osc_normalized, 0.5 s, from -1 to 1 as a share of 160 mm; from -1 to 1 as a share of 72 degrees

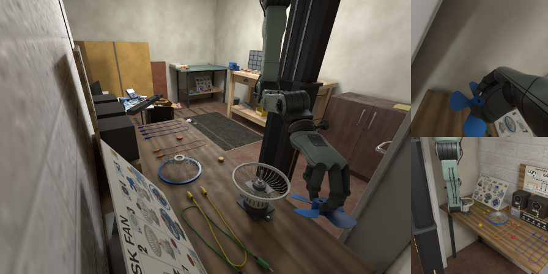R 281 609 970, 11 31 -95, 17 93 32, 25, tips 20 35 148, 31 79 150, 8 79 150, -14 51 68. Camera 653 840 1301, -27 -85 -46, -96 29 3

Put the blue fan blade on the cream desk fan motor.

[0.210, -0.551, 0.269, -0.103, 0.007, 0.036, 0.82, 0.000, 0.000, 0.000, 0.000, 0.000, 0.000, 0.000, 0.000, 0.000, 0.000, 0.000, 0.000]
